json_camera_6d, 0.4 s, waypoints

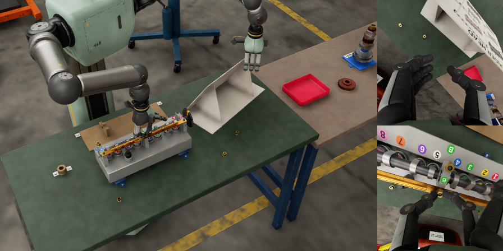R -177 32 1748, 1 69 73, 60 -59 54, 7, tips 0 -14 144, 23 103 129, 0 11 146, -23 103 129. L 264 -257 1816, 0 71 71, 13 -70 70, 28, tips 0 24 145, 23 -22 146, 0 -22 146, -23 -23 147. Base. Camera 1438, 0 -70 -72
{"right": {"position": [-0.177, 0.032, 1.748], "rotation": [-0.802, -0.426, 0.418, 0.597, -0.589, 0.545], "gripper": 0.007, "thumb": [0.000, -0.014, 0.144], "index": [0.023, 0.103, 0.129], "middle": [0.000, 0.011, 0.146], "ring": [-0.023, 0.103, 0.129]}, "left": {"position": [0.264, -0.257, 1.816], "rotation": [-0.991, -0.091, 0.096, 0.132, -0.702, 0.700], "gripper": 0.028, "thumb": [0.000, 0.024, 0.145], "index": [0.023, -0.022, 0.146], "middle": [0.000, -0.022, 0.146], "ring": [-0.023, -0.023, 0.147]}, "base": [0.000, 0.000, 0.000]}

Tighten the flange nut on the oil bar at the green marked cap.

{"right": {"position": [-0.175, 0.033, 1.747], "rotation": [-0.495, -0.625, 0.604, 0.869, -0.367, 0.333], "gripper": 0.000, "thumb": [0.000, 0.012, 0.130], "index": [0.023, 0.103, 0.128], "middle": [0.000, -0.026, 0.122], "ring": [-0.023, 0.103, 0.128]}, "left": {"position": [0.265, -0.257, 1.815], "rotation": [-0.991, -0.092, 0.096, 0.133, -0.702, 0.700], "gripper": 0.029, "thumb": [0.000, 0.024, 0.144], "index": [0.023, -0.022, 0.146], "middle": [0.000, -0.023, 0.146], "ring": [-0.023, -0.023, 0.147]}, "base": [0.000, 0.000, 0.000]}
